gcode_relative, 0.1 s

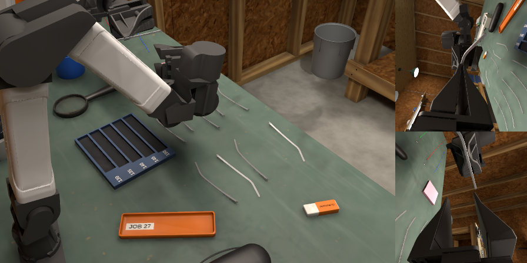R 373 -71 973, 14 99 -7, 11 5 99, 41. L 328 5 995, 11 -99 4, 1 -4 -100, 3. Camera 168 -778 1402, 28 70 -66, 92 -40 -3

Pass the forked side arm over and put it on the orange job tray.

T1 G91 G1 X-1.9 Y5.1 Z3.5 A0.1 B-1.4 C0.1 S40.2
T2 G91 G1 X0.0 Y0.0 Z0.0 A0.0 B0.0 C0.0 S0.0
